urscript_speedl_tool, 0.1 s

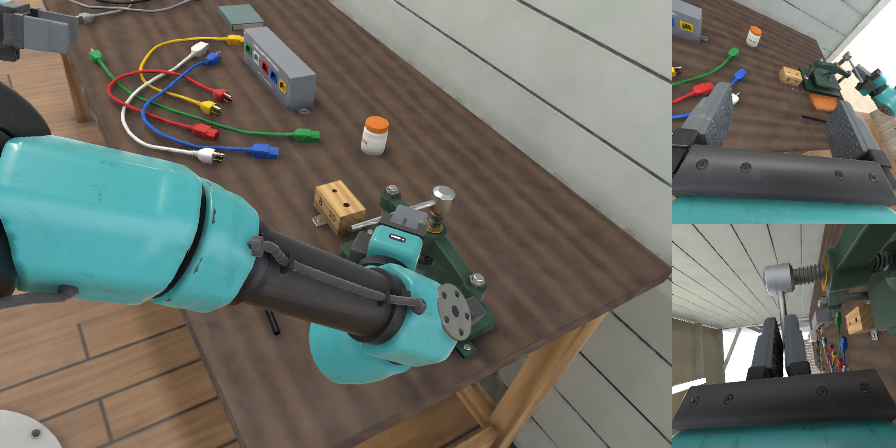R 141 434 488, 35 0 94, 1 100 0, 7. L -341 349 725, 96 18 21, 26 -31 -91, 94. Camera 614, 8 67 73, 99 -11 0

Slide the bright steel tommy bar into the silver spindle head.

speedl(in_tool([0.038, -0.008, 0.054, 0.00, 0.00, 0.00]), a=5) # right
rq_move(254) # right
speedl(in_tool([0.000, 0.000, 0.000, 0.00, 0.00, 0.00]), a=5) # left
rq_move(0) # left
